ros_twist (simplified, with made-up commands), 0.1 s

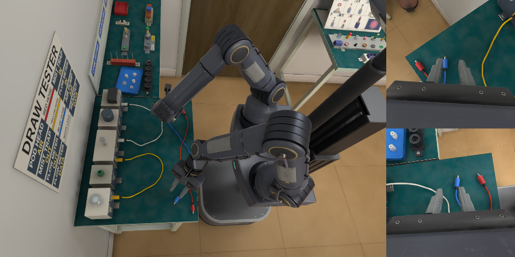R 476 -187 83, -2 -54 -84, -100 4 0, 32. L 431 175 81, 35 41 -84, 76 -65 0, 32. Base. Camera 496 371 986, -14 -45 -88, -99 5 13

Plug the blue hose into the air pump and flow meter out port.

right_twist: {linear: {x: -0.040, y: -0.049, z: -0.033}, angular: {x: 0.00, y: 0.00, z: -0.53}}
right_gripper: {position: 0.032}
left_twist: {linear: {x: -0.042, y: -0.002, z: -0.021}, angular: {x: -0.01, y: -0.01, z: 0.23}}
left_gripper: {position: 0.032}
cmd_vel: {linear: {x: 0.000, y: 0.000}, angular: {z: 0.00}}
